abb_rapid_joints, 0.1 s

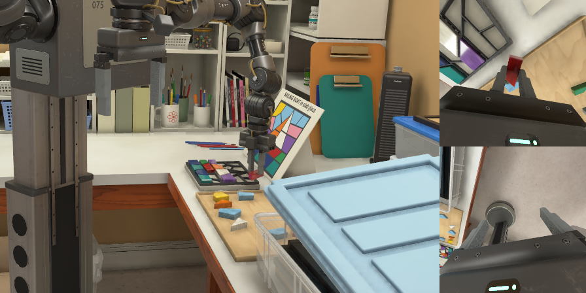R joints 134 39 -128 102 -75 30 146, 512 -348 468, 0 0 -100, 0 -100 0, 110. L joints 26 93 -89 110 -28 -15 7, 177 583 82, 0 0 -100, 100 -1 0, 25. Torso joints 880. Base. Camera 1233 -1107 673, -56 79 -25, 81 59 5
T_ROB_R: MoveAbsJ [133.6,39.1,-128.3,102.2,-75.4,30.0,145.7], vmax, fine, tool0;
T_ROB_R: g_MoveTo 110.0;
T_ROB_L: MoveAbsJ [25.5,93.2,-88.6,110.1,-27.9,-15.3,7.2], vmax, fine, tool0;
T_ROB_L: g_MoveTo 25.4;
Set_torso [879.6];
Set_base [0.0,0.0,0.0];

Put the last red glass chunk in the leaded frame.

T_ROB_R: MoveAbsJ [133.7,39.1,-128.3,102.2,-75.5,30.1,145.7], vmax, fine, tool0;
T_ROB_L: MoveAbsJ [24.2,96.9,-101.6,113.3,-13.1,-16.3,22.4], vmax, fine, tool0;
T_ROB_L: g_MoveTo 0.4;
Set_torso [878.3];
Set_base [-0.1,0.0,0.0];
